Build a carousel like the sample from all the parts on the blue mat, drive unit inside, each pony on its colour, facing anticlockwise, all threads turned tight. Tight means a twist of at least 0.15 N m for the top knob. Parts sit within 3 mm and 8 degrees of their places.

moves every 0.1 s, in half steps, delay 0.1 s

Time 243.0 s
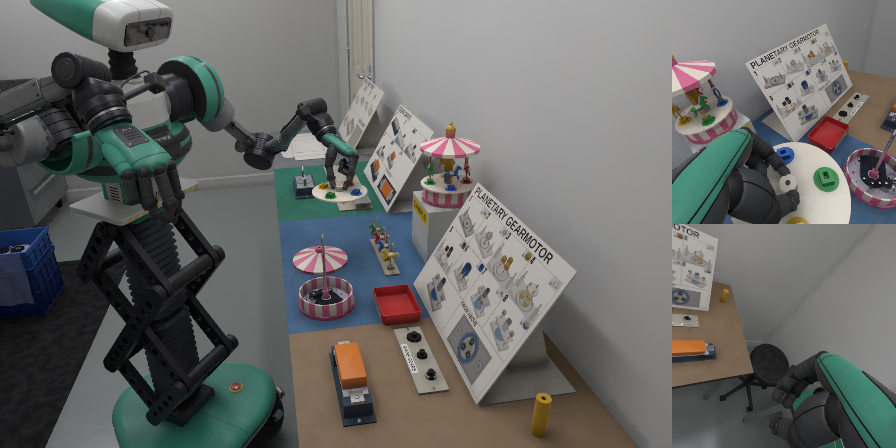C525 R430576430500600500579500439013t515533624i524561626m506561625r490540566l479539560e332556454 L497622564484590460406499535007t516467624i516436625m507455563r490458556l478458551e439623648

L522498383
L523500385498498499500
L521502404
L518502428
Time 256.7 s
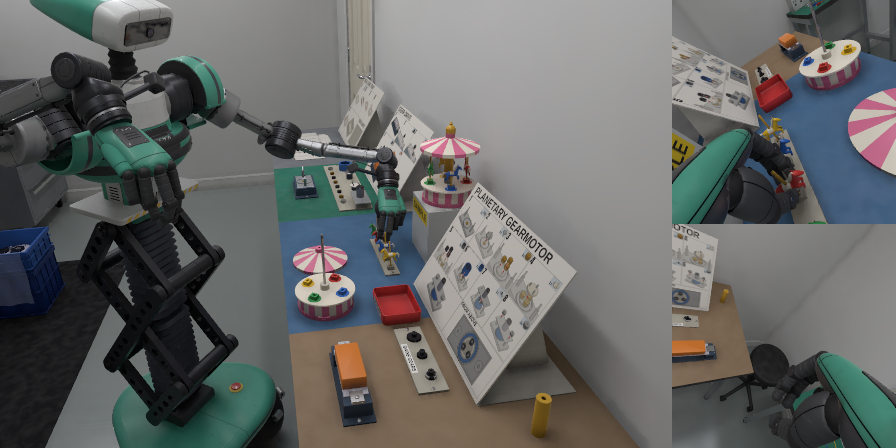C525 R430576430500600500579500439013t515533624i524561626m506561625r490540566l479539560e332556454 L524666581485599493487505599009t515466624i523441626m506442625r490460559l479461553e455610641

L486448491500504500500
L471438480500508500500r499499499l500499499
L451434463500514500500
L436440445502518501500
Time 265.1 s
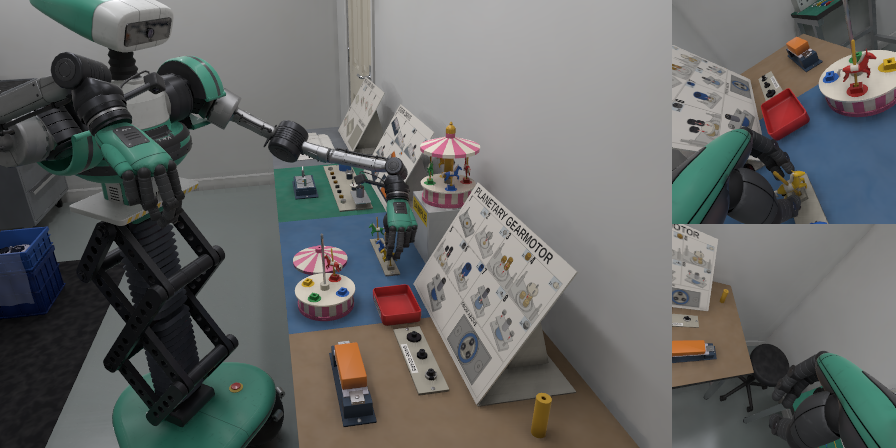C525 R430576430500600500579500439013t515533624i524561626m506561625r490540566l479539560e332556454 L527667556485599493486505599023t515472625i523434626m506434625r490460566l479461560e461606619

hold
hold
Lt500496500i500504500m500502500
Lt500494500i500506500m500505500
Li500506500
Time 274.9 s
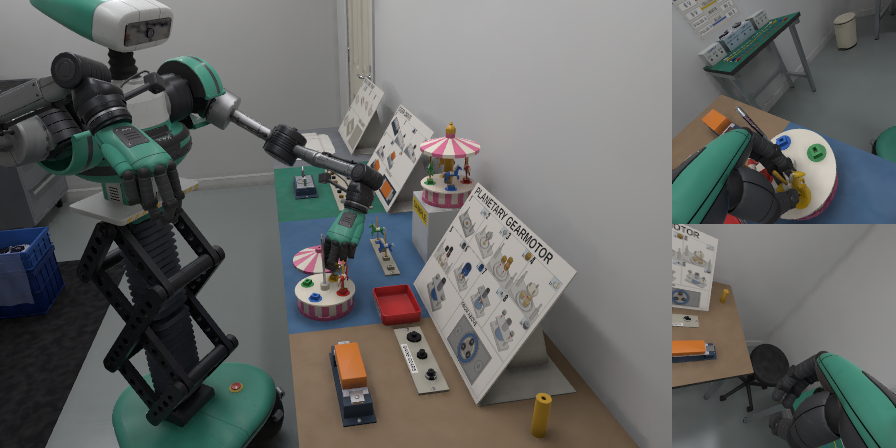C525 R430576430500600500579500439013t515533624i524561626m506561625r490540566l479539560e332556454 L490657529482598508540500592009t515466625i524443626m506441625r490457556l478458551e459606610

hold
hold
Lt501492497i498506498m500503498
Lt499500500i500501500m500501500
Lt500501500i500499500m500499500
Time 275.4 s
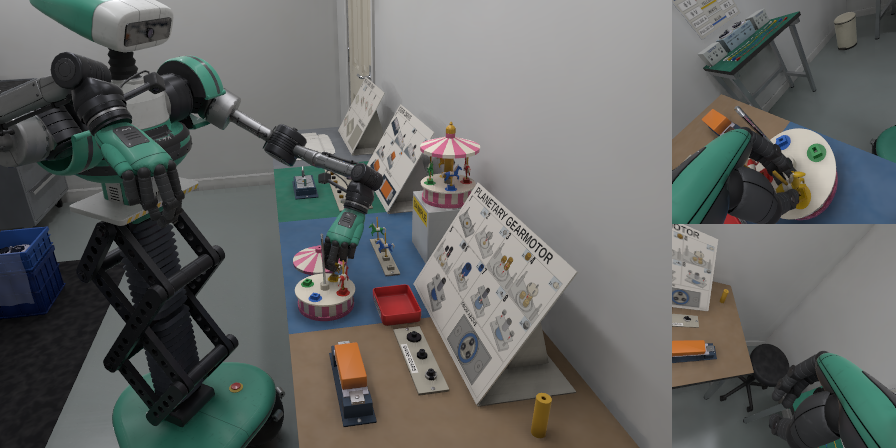C525 R430576430500600500579500439013t515533624i524561626m506561625r490540566l479539560e332556454 L490657529482598508540500592010t515467625i524442626m506441625r490457556l478458551e459606610

Lt500501500i500498500m500498500
Lt501501500i500497500m500497500
Lt501502500i500497500m500497500
Lt500504500i500494500m500495500r500502504l500500502
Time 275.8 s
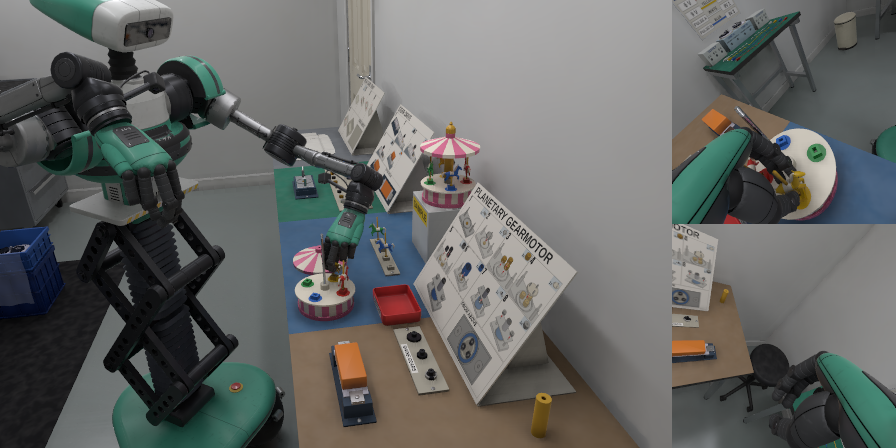C525 R430576430500600500579500439013t515533624i524561626m506561625r490540566l479539560e332556454 L490657529482598508540500592015t515469625i524439626m506438625r490457556l478458551e459606610

Lt500503500i500495499m500497500l500501503
Lr500502507l501503504
Li500499500r500500504l501502505
Lr500500504l500500503
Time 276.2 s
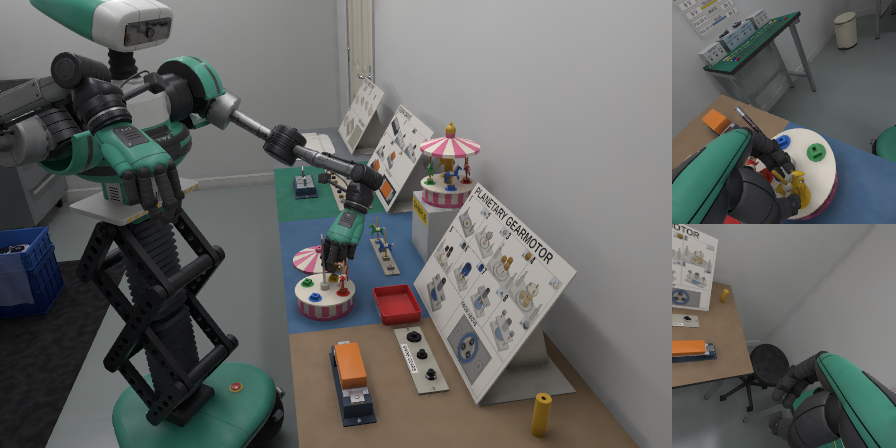C525 R430576430500600500579500439013t515533624i524561626m506561625r490540566l479539560e332556454 L490657529482598508540500592021t515472625i524435625m506435625r490459562l479461556e459606610

Li499500500r500500502l500500503
Lr500500502
Lr500500502
Ll500500501
L500486500r500501501
L500462500i501500500
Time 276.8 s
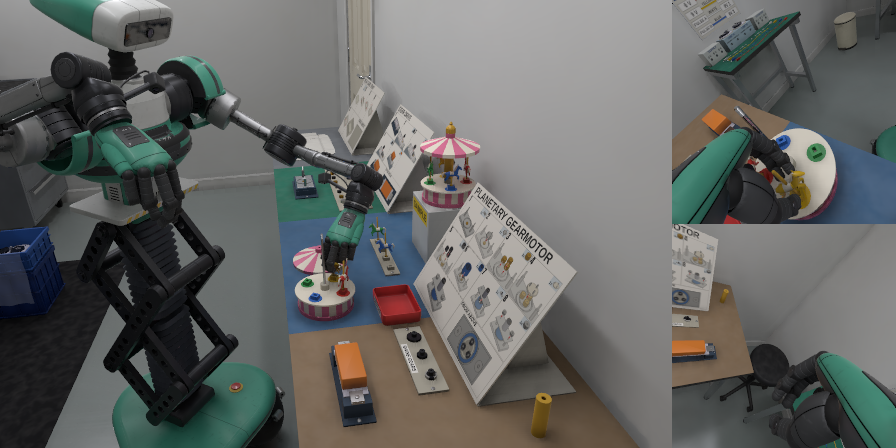C525 R430576430500600500579500439013t515533624i524561626m506561625r490540566l479539560e332556454 L490657529482598508540500592021t515472625i523435625m506435625r490459566l478461559e459606610

L503436503
L508418509500498500500
L523416527500490500500t500501500i500498500m500499500
L546428553498482499500e519476551
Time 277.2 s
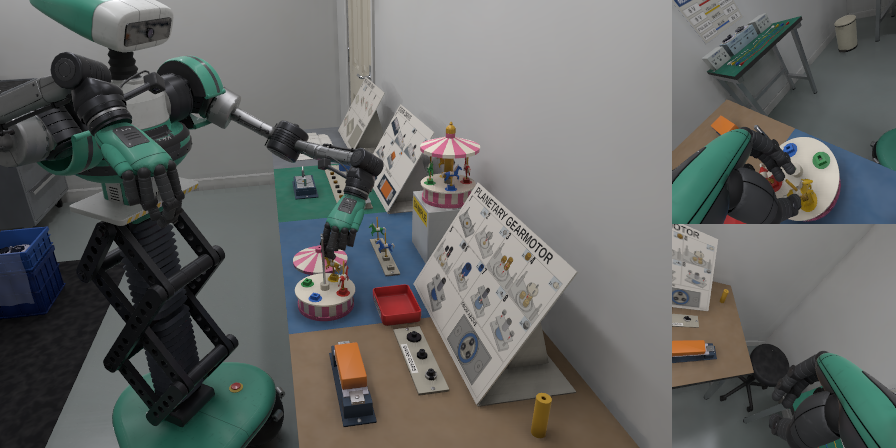C525 R430576430500600500579500439013t515533624i524561626m506561625r490540566l479539560e332556454 L491643530482598508539500592021t515472625i524435625m506435625r490460566l478461559e462602614

L560452579498476499500m500499500
L559470595496474499500
L548484602496474499500
L542492609498474499500
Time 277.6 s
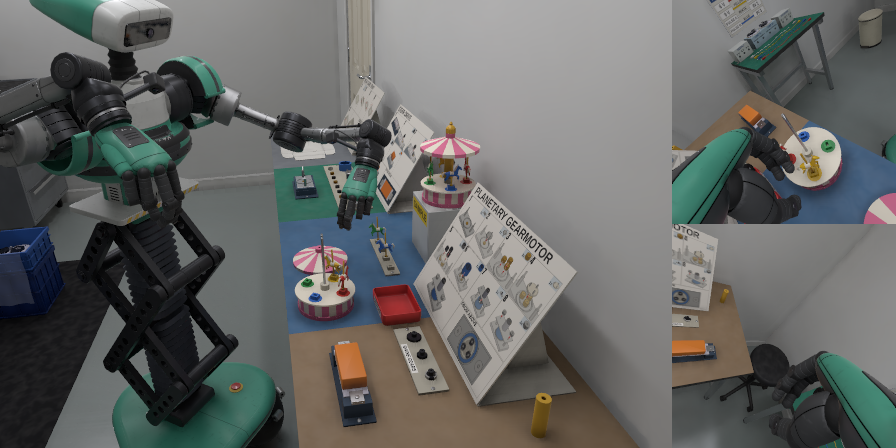C525 R430576430500600500579500439013t515533624i524561626m506561625r490540566l479539560e332556454 L502634546482598503523501597024t515473625i524434625m506434625r490460566l478461559e463600630

L539500610498476499500
L538510607498478499500
L539522604498478499500
L541532600498478499500e479494565
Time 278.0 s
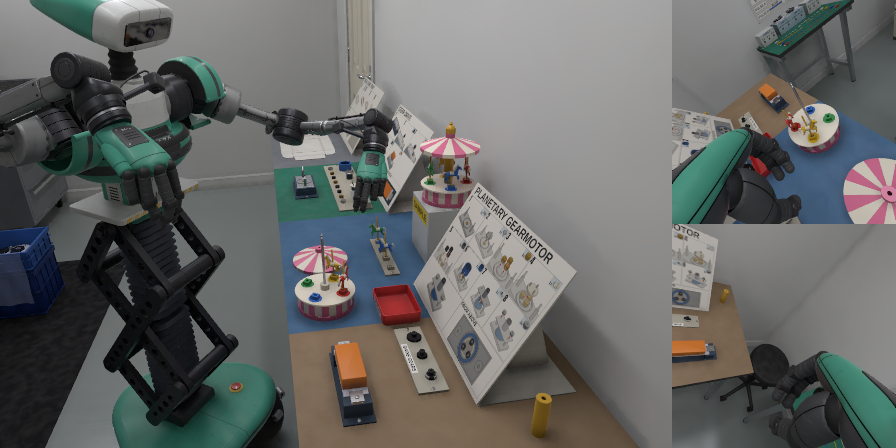C525 R430576430500600500579500439013t515533624i524561626m506561625r490540566l479539560e332556454 L511635568483599498506503600024t515473625i524434625m506434625r490460566l478461559e459601646

L542544596498480499500
L542554590499482497500
L538556578499484497500
L530548563501486498500
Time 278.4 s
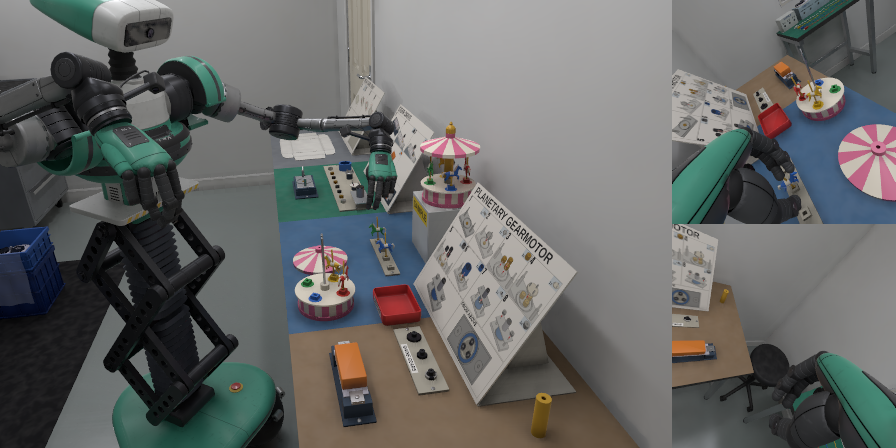C525 R430576430500600500579500439013t515533624i524561626m506561625r490540566l479539560e332556454 L519644587485599494492505600024t515473625i524434625m506434625r490460566l478461559e455601655

L520530540
L509514518500496500500
hold
hold
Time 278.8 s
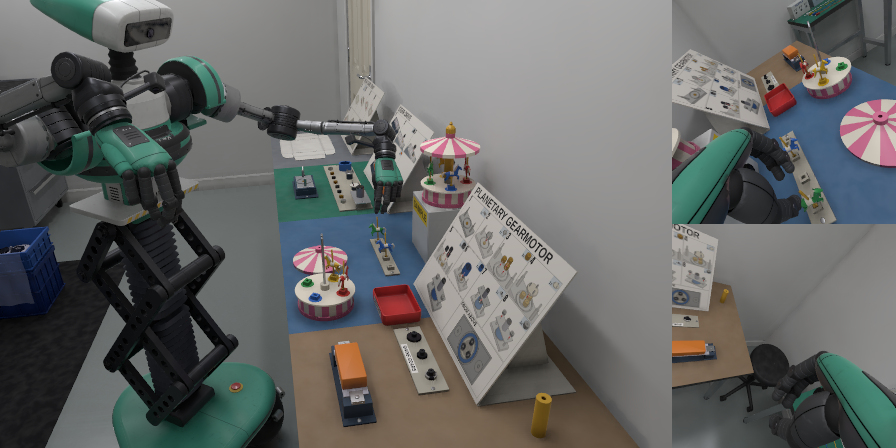C525 R430576430500600500579500439013t515533624i524561626m506561625r490540566l479539560e332556454 L523650594485599493486505599024t515473625i524434625m506434625r490460566l478461559e454601656

L500498500
L497512501
L495534503
L493554502
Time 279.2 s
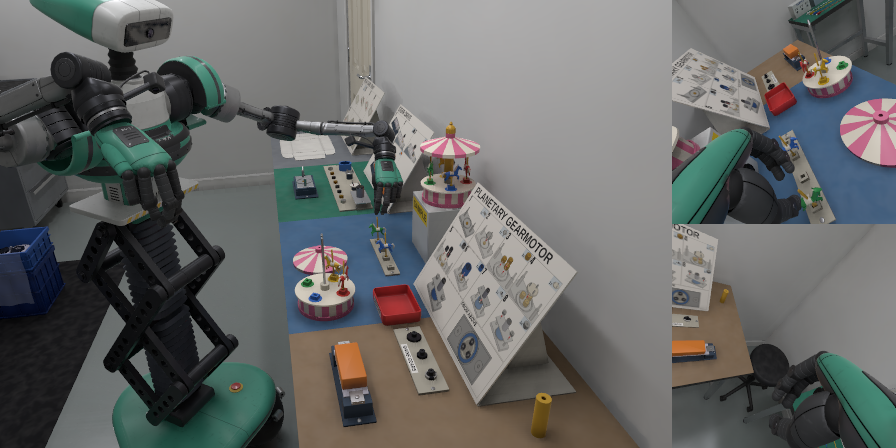C525 R430576430500600500579500439013t515533624i524561626m506561625r490540566l479539560e332556454 L522653594485599493486505599024t515473625i524434625m506434625r490460566l478461559e454602656

L497564501
L499562502
L500550500
L500530500
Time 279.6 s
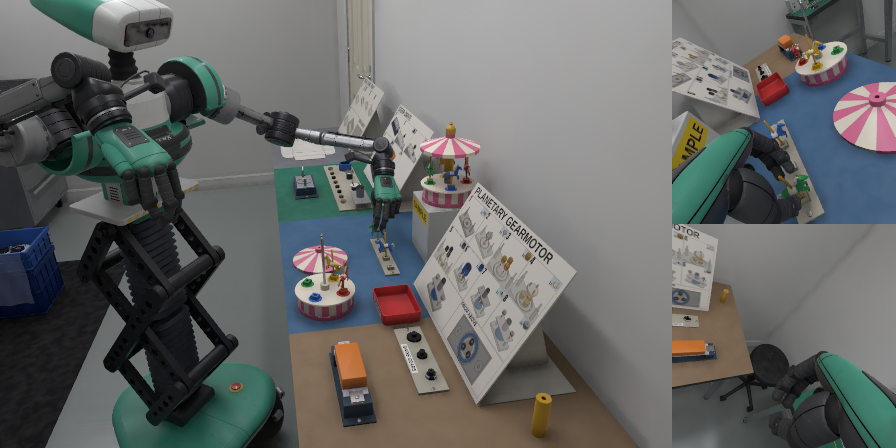C525 R430576430500600500579500439013t515533624i524561626m506561625r490540566l479539560e332556454 L522665595485599493486505599024t515473625i524434625m506434625r490460566l478461559e453606653

L498514499
hold
hold
hold
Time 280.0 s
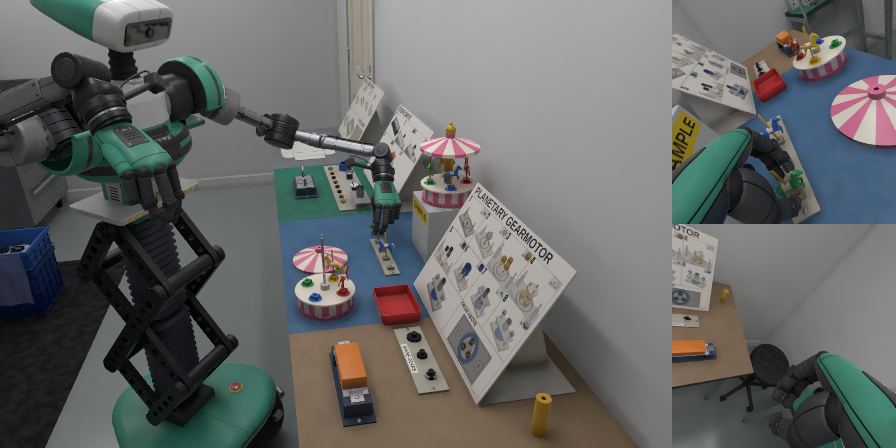C525 R430576430500600500579500439013t515533624i524561626m506561625r490540566l479539560e332556454 L522667594485599493486505599024t515473625i524434625m506434625r490460566l478461559e453607652

Lt500493500i500505500m500505500
hold
Lt500493500i500505500m500505500
Lt500494500i500506500m500505500
Lt500494500m500505500
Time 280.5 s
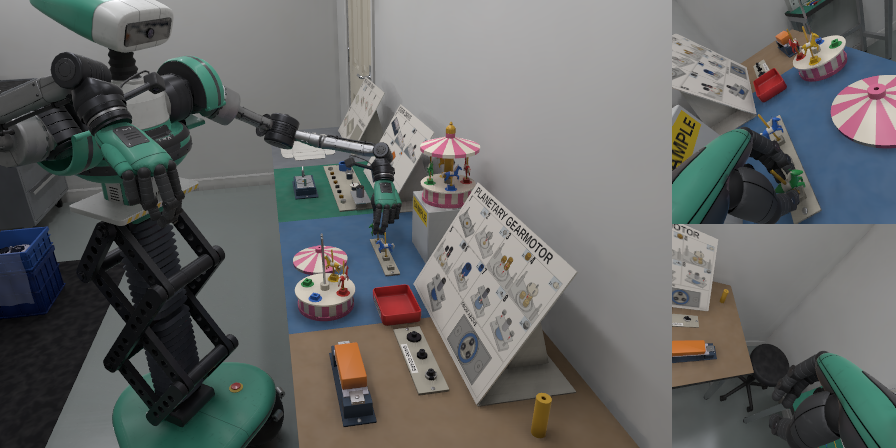C525 R430576430500600500579500439013t515533624i524561626m506561625r490540566l479539560e332556454 L522667594485599493486505599012t515466625i524439626m506439626r490460566l478461559e453607652

Lt500496498i499502499m500501499
Lt501490496i499503498m500503498r500500499l501500499
Lt501485495i498505498m499505497r500500497l501500497
Lt502484495i499507498m499507497
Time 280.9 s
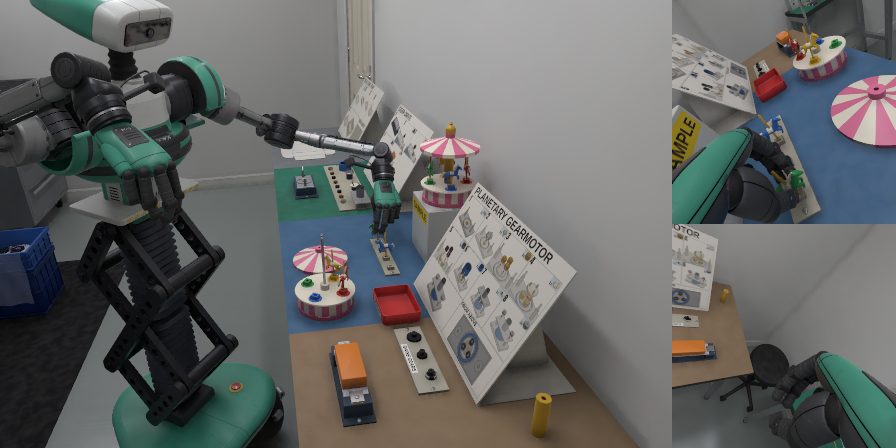C525 R430576430500600500579500439013t515533624i524561626m506561625r490540566l479539560e332556454 L522667595485599493486505599010t515465624i524440625m507440625r490460565l479461559e453607652

Lr500500497
Lt501486495i499508497r500500497l501499498
Ll501499498
Lr500500497l500499498
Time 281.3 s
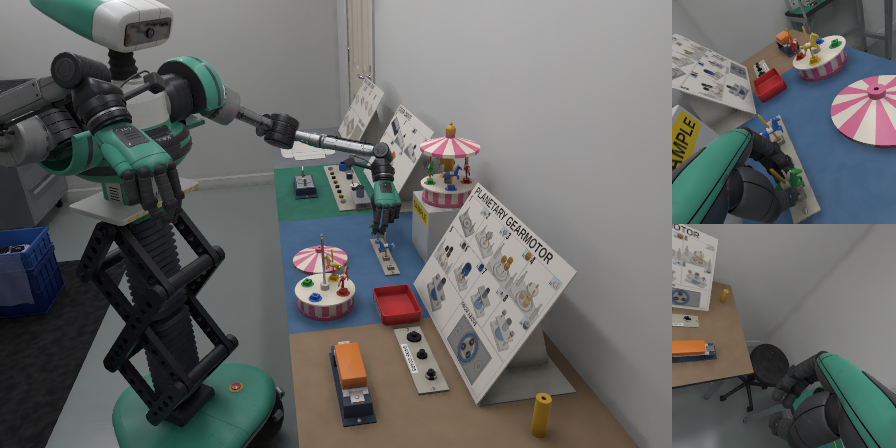C525 R430576430500600500579500439013t515533624i524561626m506561625r490540566l479539560e332556454 L522667594485599493486505599009t515464624i524440625m506440625r490460562l479460555e453607652

L500492500
L500480500r500499497l500500498
L497464495500498500500
L489452482500494500500r500499498l500499498
